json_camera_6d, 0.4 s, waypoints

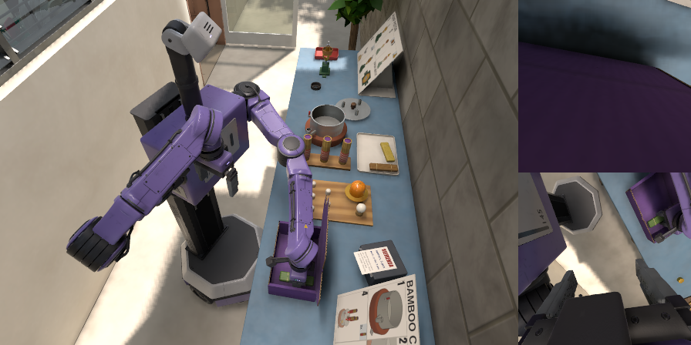R -112 28 855, 4 64 77, 84 40 -38, 94. L 128 351 1034, 4 64 77, -19 76 -62, 33. Base. Camera 1042, -4 -64 -77
{"right": {"position": [-0.112, 0.028, 0.855], "rotation": [0.547, -0.658, 0.517, 0.836, 0.400, -0.376], "gripper": 0.094}, "left": {"position": [0.128, 0.351, 1.034], "rotation": [0.980, 0.121, -0.155, -0.192, 0.760, -0.621], "gripper": 0.033}, "base": [0.000, 0.000, 0.000]}

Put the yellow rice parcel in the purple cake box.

{"right": {"position": [-0.112, 0.028, 0.855], "rotation": [0.547, -0.658, 0.518, 0.836, 0.400, -0.376], "gripper": 0.094}, "left": {"position": [0.128, 0.351, 1.035], "rotation": [0.981, 0.121, -0.154, -0.192, 0.760, -0.621], "gripper": 0.045}, "base": [0.000, 0.000, 0.000]}
